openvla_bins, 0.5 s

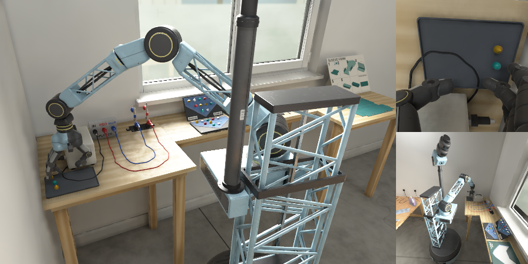R -528 147 1259, -4 89 46, -90 17 -41, 51, tips 0 -25 158, 30 91 178, 0 49 175, -30 91 178. Base. Camera 773, 3 -89 -46

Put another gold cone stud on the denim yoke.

128 128 128 128 128 128 93 128 128 128 128 128 128 128 132 129 128 128 128 128 128 128
